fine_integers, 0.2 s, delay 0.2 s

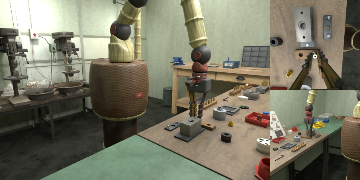R 556 42 861, 0 0 -100, -100 -6 0, 16. Base. Camera 963 -682 1174, -74 63 -23, 65 76 -1
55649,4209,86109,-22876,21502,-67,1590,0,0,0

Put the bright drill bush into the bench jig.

55639,4168,87661,-22872,21500,-69,791,14,9,-1
